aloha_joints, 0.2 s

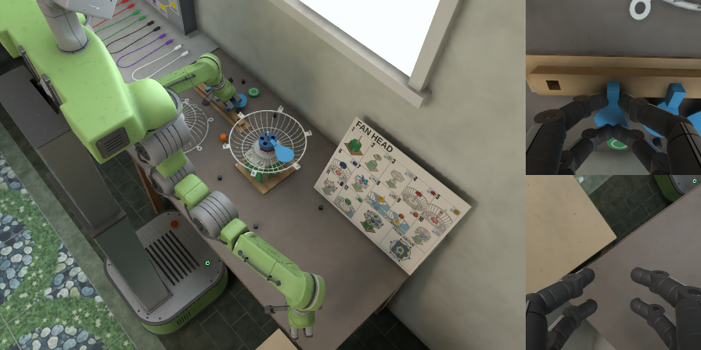R joints 85 -1 73 32 132 132 -9, 122 -669 99, 0 1 -100, 56 83 1, 36, tips 19 -26 147, 18 26 146, -18 26 147, -18 -26 147. L joints -18 -34 76 60 24 -99 -42, 503 86 48, 35 0 -94, 0 100 0, 6, tips 19 10 147, 18 -12 147, -18 -5 145, -18 5 146. Torso joints 727. Base. Camera -165 -854 1350, 35 40 -84, 75 -66 0
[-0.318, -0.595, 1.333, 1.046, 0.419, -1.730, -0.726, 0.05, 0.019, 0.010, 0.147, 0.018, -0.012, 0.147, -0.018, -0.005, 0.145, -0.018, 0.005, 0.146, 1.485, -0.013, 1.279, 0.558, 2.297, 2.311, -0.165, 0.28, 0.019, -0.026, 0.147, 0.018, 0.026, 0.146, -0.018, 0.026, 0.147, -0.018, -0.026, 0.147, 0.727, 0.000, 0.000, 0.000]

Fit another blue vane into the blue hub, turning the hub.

[-0.320, -0.612, 1.384, 1.060, 0.446, -1.791, -0.700, 0.00, 0.019, 0.000, 0.143, 0.018, 0.003, 0.140, -0.018, 0.006, 0.140, -0.018, -0.006, 0.140, 1.486, -0.012, 1.279, 0.558, 2.297, 2.311, -0.166, 0.28, 0.019, -0.026, 0.147, 0.018, 0.026, 0.146, -0.018, 0.026, 0.147, -0.018, -0.025, 0.147, 0.727, 0.000, 0.000, 0.000]
